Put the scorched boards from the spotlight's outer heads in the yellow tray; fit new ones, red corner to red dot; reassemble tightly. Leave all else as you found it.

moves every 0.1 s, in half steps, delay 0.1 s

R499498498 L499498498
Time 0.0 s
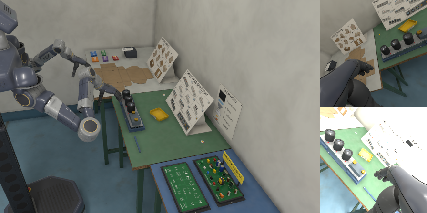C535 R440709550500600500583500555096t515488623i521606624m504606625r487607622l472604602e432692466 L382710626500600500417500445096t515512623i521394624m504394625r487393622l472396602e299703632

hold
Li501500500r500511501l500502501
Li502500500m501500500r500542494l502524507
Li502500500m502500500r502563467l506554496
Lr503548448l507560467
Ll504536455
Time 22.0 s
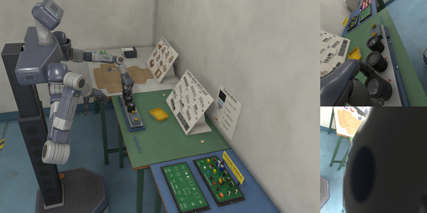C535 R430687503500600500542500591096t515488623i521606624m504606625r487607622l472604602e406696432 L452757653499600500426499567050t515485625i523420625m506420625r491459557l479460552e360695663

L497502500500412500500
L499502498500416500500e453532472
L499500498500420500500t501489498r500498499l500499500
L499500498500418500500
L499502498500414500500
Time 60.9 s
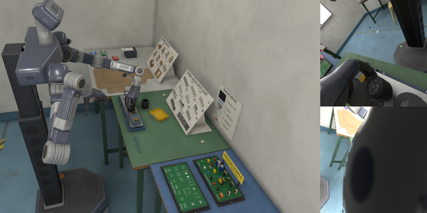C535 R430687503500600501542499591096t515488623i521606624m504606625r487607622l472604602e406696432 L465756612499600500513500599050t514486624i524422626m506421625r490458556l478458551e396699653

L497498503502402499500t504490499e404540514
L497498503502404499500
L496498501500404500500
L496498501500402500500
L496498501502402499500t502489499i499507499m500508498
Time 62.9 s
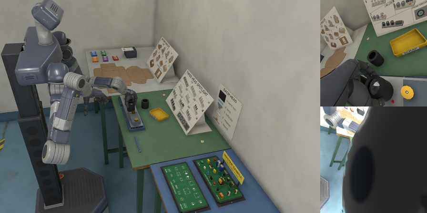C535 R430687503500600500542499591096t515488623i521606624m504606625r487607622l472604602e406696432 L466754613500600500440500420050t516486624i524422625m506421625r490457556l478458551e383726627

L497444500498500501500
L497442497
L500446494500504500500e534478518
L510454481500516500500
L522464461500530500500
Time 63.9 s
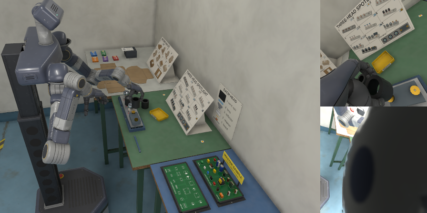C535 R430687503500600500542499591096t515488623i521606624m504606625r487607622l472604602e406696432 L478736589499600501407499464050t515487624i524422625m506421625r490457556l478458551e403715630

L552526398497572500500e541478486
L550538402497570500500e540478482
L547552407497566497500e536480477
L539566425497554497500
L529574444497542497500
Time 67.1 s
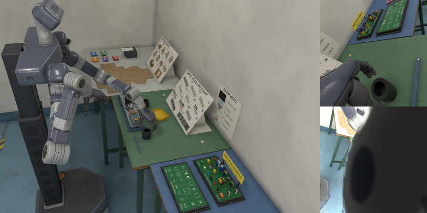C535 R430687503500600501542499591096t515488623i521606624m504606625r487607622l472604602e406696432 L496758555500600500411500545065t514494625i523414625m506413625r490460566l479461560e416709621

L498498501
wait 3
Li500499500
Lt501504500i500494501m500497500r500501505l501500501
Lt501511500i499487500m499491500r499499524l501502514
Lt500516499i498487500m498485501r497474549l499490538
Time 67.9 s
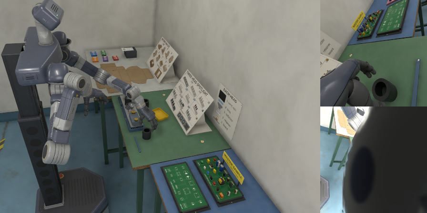C535 R430687503500600501542499591096t515488623i521606624m504606625r487607622l472604602e406696432 L496758555500600500411500545076t515498625i523406626m506409625r490462576l479463564e416709621

Lt500514498i498489498m498485500r497443548l493458546
Li499494498r499444527l492438526
Lr500465504l495451503
Lr500484498l499475493
Lm500499500r500490498l500490495
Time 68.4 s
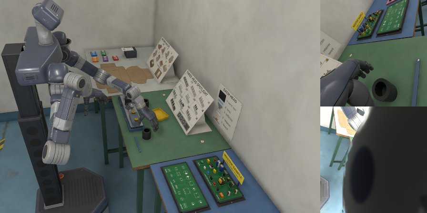C535 R430687503500600501542499591096t515488623i521606624m504606625r487607622l472604602e406696432 L496758555499600500411500545096t515512623i522395624m504394625r487399623l472400605e416709621

hold
L495496504t500490502i499509502m500505500r500505500l500504502
L489484518497496497500t500483502i499517502m500512500r500512500l500510505
L483472536498492494500t500485501i500515501m500511500r500512500l500510505
L472470560499488496500t500489500i500511500m500511500r500511500l500511503
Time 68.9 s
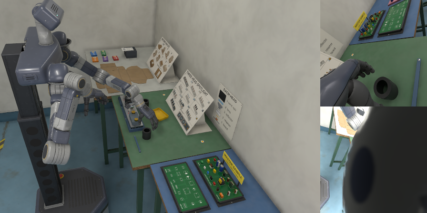C535 R430687502500600501542499591096t515488623i521606624m504606625r487607622l472604602e406696432 L495755559502600499409502542075t515497625i521410626m504404625r488405622l472406608e412711624

L462474579500482500500t500492500i500503500m500512500r500512500
L456478593500478503500i500504500m500511500r500505500l500505500e440520543
L452482601500478500500i500504500m500505500r500505500e430522541
L452486607500478500500t500498500i500501500m500500499e424524534
L452490607501476502500t500488499i500505500m500502500e423522524
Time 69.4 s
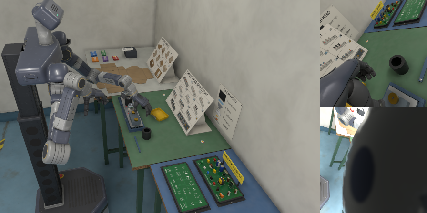C535 R430687503500600501542499591096t515488623i521606624m504606625r487607622l472604602e406696432 L483749584503600499403503523058t515489625i521417626m504416625r488416622l472415609e394718635

L450492605501476502500t500498500i500502500m500502500e425520517
L450492605501476502500t500492499i500507499m500504500
L450494608501476502500t500506500i500499500m499500500
L452496607501476502500i500497500m500499500
L452498607500476503500e439510497
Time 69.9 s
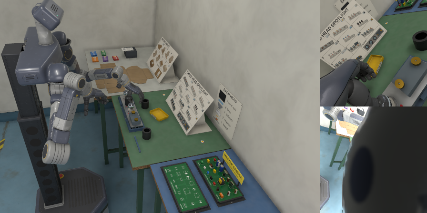C535 R430687503500600501542499591096t515488623i521606624m504606625r487607622l472604602e406696432 L470747614503600500400503500053t515486624i521419626m504418625r488417622l472415609e372724636

L452498607501476502500e444506495
L450498605501476502500e448504492
L451500602501476502500e457504492
L455500596500478500500e464502494
L462500585500482500500
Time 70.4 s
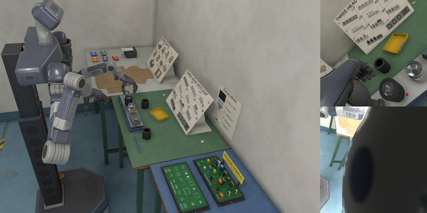C535 R430687503500600500542499591096t515488623i521606624m504606625r487607622l472604602e406696432 L458747643503600500403503477056t515489624i521418625m504418625r488417622l472415609e358725634

L471502564501486502500
L479506544501490502500
L488512523500494500500
L494518508
L496512501
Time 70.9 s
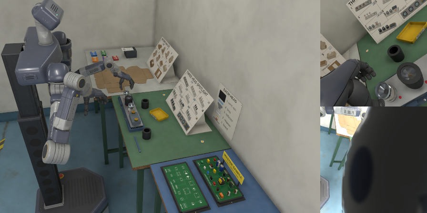C535 R430687503500600500542499591096t515488623i521606624m504606625r487607622l472604602e406696432 L453750653502600500405502469056t515489624i521418625m504418625r488417622l472415609e355726632

hold
hold
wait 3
L500498500
hold
hold
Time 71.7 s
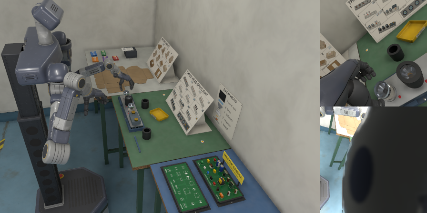C535 R430687503500600500542499591096t515488623i521606624m504606625r487607622l472604602e406696432 L453750653502600501405502470056t515489624i521418625m504418625r488417622l472415609e355726631

L499502498
L496514495
L496530493
L498540494502500499500
L497546497e492508475
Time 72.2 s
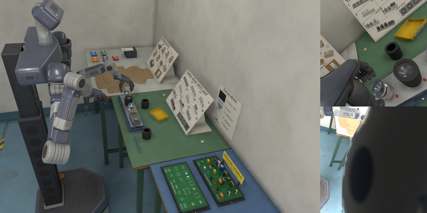C535 R430687503500600500542499591096t515488623i521606624m504606625r487607622l472604602e406696432 L453756652502600501405502470056t515489624i521418625m504418625r488417622l472415609e354728627

L497544500
L497538503
L497526500
L499516498
L499508498
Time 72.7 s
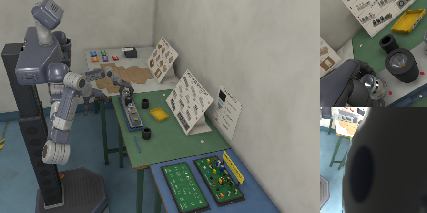C535 R430687503500600500542499591096t515488623i521606624m504606625r487607622l472604602e406696433 L453765652502600501405503470056t515489624i521418625m504418625r488417622l472415609e353729623

hold
hold
Lt500496500i500504500m500504500r500504500l500506500
Lt500488500i500512500m500512500r500512500l500514500
Lt500488500i500512500m500512500r500512500
Lt500499500i500501500m499500500r500506500l500504500
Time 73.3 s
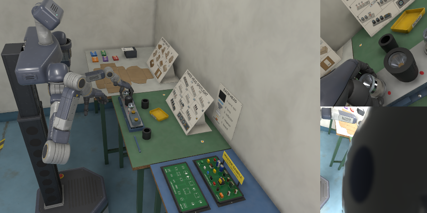C535 R430687503500600500542499591096t515488623i521606624m504606625r487607622l472604602e406696433 L453766652503600501405503470038t515480625i521428626m504427625r488427622l472427609e353729622

Lt500497499i500500499m500499499r500503500l500501500
Lt500495498i500501499
Lt500495499
Lt500494499i500503500m500502500r500502500l500502500
Lt500493499i500504500m500503500
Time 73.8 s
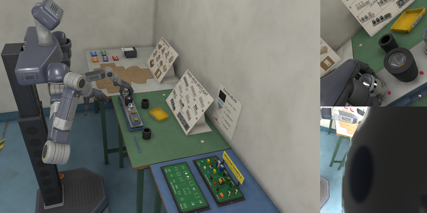C535 R430687503500600500542499591096t515488623i521606624m504606625r487607622l472604602e406696433 L453766652502600501405503470036t515478624i521428625m504427625r488430622l472429609e353729622

Lt501493499i500504500
Lt501494500m500503500r500501500l501501500
Lr500502500
L498492501t500493499i500504499l500501500
L498484501t500492498i500505499m500504499
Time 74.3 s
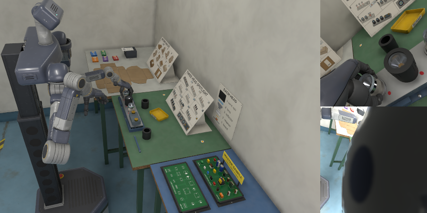C535 R430687503500600500542499591096t515488623i521606624m504606625r487607622l472604602e406696433 L453765652502600501405503470034t515477624i521428625m504427625r488433622l473430609e353729623

L497474500500500500500t500494499i500504499m500503499
L500466500
L505462503
L514464507t500492499i499504500r500501500l500502500
L529468512500502500500
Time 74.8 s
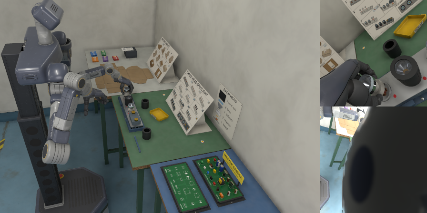C535 R430687503500600500542499591096t515488623i521606624m504606625r487607622l472604602e406696433 L454756653502600501405502470034t515477624i521429625m504428625r488434622l472431609e355727629

L545476519500504500500
L562488529500506500500
L570500533500506500500e555462561
L568514531500504497500i500505499m500504500e555466546
L560528528500504497500t501491498i500506498m500504499
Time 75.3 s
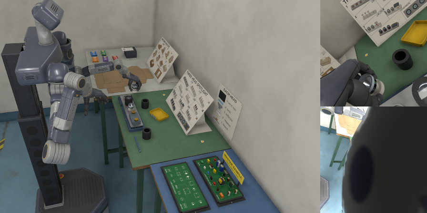C535 R430687503500600500542499591096t515488623i521606624m504606625r487607622l472604602e406696432 L472755660502600501403502474034t515477624i521429626m504428625r488434622l472433609e369718645

L547542521502504499500t501490498
L533550517t501489498i500506499
L519554510502502499500
L507554505
L498546501m501504499
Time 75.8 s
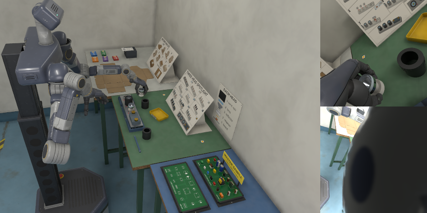C535 R430687503500600500542499591096t515488623i521606624m504606625r487607622l472604602e406696432 L480768664501600501403502477033t515476624i521429625m504428625r488434622l472433609e377716645

L497534500t501492498
L497524500t501493498i500505499
L497516500t500495499i500503499m500503499
L499506498t500498500i500501500m500501500
Lt500500501i500499500m500499500r500499500l500499500
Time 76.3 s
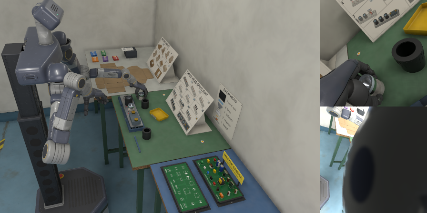C535 R430687503500600500542499591096t515488623i521606624m504606625r487607622l472604602e406696432 L480774664502600501403502477034t515478624i521429625m504428625r488434622l472433609e378717643

L497502500t500501500i500497500m500497500r500497500l500497500
Lt500502500i500496500m500496500r500496500l500496500
Lt500504499i500495500m500495500r500495500l500495500
Lt500510500i500491500m500491500r500489500l501488500
Lm500494500r500489500l500487500
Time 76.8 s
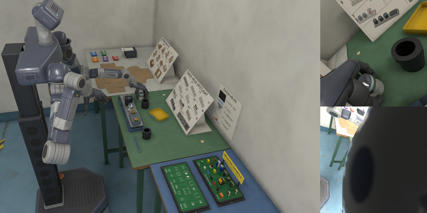C535 R430687503500600500542499591096t515488623i521606624m504606625r487607622l472604602e406696432 L480775664502600501403502477047t515483624i521422625m504421625r488427622l472425609e378718643

Lr500490500
Ll500496500
hold
hold
hold
L499476498
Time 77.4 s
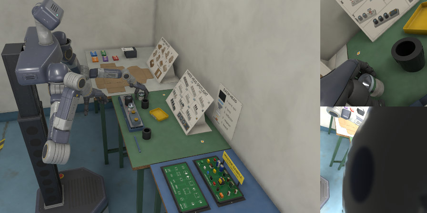C535 R430687503500600500542499591096t515488623i521606624m504606625r487607622l472604602e406696432 L480775664502600501403502477057t515489625i521418625m504418625r488417622l472415609e377717643

L499452498e496488514
L498438501e496484520
L499434498e499486517
L496436493e499490514
L494444481e497494508
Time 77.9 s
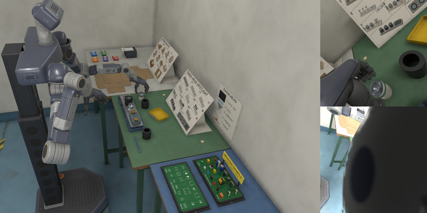C535 R430687503500600500542500591096t515488623i521606624m504606625r487607622l472604602e406696432 L480759664502600501403502477057t515489625i521418625m504418625r488417622l472415609e376715647

L486452456500498500500e492504497
L480458430500496500500e486514486
L473466407500496500500e485522476
L469476393498496501500e488528468
L468484388498496501500e492530462
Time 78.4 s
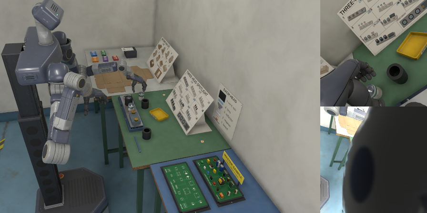C535 R430687503500600500542500591096t515488623i521606624m504606625r487607622l472604602e406696432 L475749643503600501404503473057t515489625i521418625m504418625r488417622l472415609e373719642

L468490388498496501500e495528460
L470494394500496500500e498526460
L472498403500496500500e502522462
L478502424
L483506449498498501500
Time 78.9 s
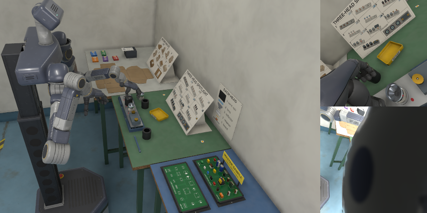C535 R430687503500600500542499591096t515488623i521606624m504606625r487607622l472604602e406696432 L467747616503600501405503470057t515489625i521418625m504418625r488417622l472415609e371726631

L489514472
L495520488
hold
L498504501
hold
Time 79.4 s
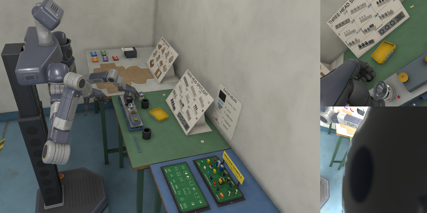C535 R430687503500600500542499591096t515488623i521606624m504606625r487607622l472604602e406696432 L466751612502600501405502469057t515489625i521418625m504418625r488417622l472415609e370728628

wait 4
L497500503
hold
hold
hold
L497514497
